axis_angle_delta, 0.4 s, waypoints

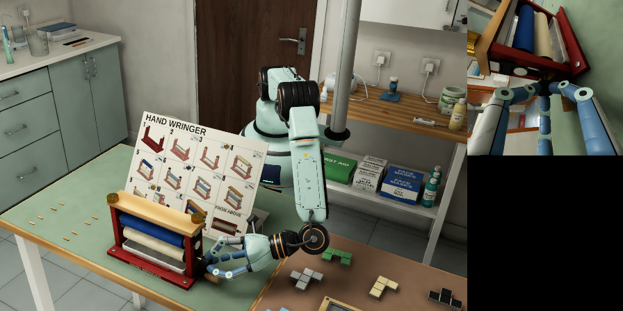R 615 127 64, 47 -83 -30, -1 33 -94, 16, tips 0 -16 145, 14 8 145, -13 8 146. Base. Camera 1287 549 816, -76 -42 -50, -49 87 1

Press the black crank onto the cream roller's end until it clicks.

position: 0.0 -0.2 0.0; gripper: 0.1; thumb: 0.1 2.3 -1.4; index: -2.6 -1.8 -2.0; middle: 2.7 -1.9 -2.3
base: 0.0 0.0 0.0
